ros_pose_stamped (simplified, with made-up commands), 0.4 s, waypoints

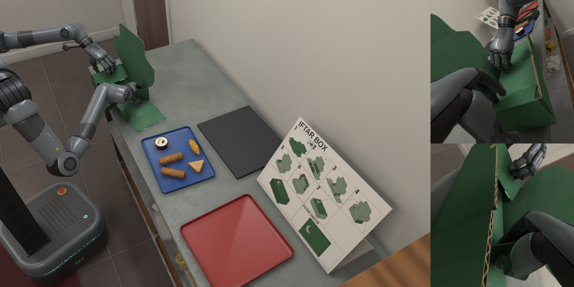R 557 -184 19, 49 -8 -87, 47 86 18, 0, tips 14 40 121, 24 53 122, 6 57 123, -14 59 121. L 541 48 68, 4 -21 -98, -22 95 -21, 66, tips 17 -3 123, 27 -87 124, 6 -84 125, -16 -84 121. Base. Camera -158 -1345 1128, 50 47 -73, 69 -73 0
right_pose: {position: {x: 0.5573, y: -0.1835, z: 0.0194}, orientation: {x: 0.262, y: 0.931, z: 0.027, w: 0.253}}
right_gripper: {position: 0.0000}
right_thumb: {thumb_x: 0.0136, thumb_y: 0.0398, thumb_z: 0.1214}
right_index: {index_x: 0.0241, index_y: 0.0528, index_z: 0.1225}
right_middle: {middle_x: 0.0056, middle_y: 0.0571, middle_z: 0.1232}
right_ring: {ring_x: -0.0137, ring_y: 0.0594, ring_z: 0.1214}
left_pose: {position: {x: 0.5411, y: 0.0481, z: 0.0681}, orientation: {x: -0.113, y: 0.988, z: -0.105, w: 0.008}}
left_gripper: {position: 0.0660}
left_thumb: {thumb_x: 0.0166, thumb_y: -0.0030, thumb_z: 0.1229}
left_index: {index_x: 0.0272, index_y: -0.0869, index_z: 0.1243}
left_middle: {middle_x: 0.0056, middle_y: -0.0840, middle_z: 0.1250}
left_ring: {ring_x: -0.0160, ring_y: -0.0844, ring_z: 0.1208}
base: {forward: 0.0000, left: 0.0000, turn_left: 0.000}

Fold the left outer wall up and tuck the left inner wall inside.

right_pose: {position: {x: 0.5546, y: -0.1827, z: 0.0052}, orientation: {x: 0.261, y: 0.934, z: 0.023, w: 0.241}}
right_thumb: {thumb_x: 0.0185, thumb_y: 0.0513, thumb_z: 0.1173}
right_index: {index_x: 0.0240, index_y: 0.0477, index_z: 0.1207}
right_middle: {middle_x: 0.0056, middle_y: 0.0559, middle_z: 0.1227}
right_ring: {ring_x: -0.0137, ring_y: 0.0566, ring_z: 0.1200}
left_pose: {position: {x: 0.5545, y: 0.0460, z: 0.0614}, orientation: {x: -0.010, y: 0.997, z: -0.082, w: -0.003}}
left_gripper: {position: 0.0622}
left_thumb: {thumb_x: 0.0166, thumb_y: -0.0071, thumb_z: 0.1237}
left_index: {index_x: 0.0273, index_y: -0.0843, index_z: 0.1245}
left_middle: {middle_x: 0.0056, middle_y: -0.0854, middle_z: 0.1249}
left_ring: {ring_x: -0.0162, ring_y: -0.0831, ring_z: 0.1209}
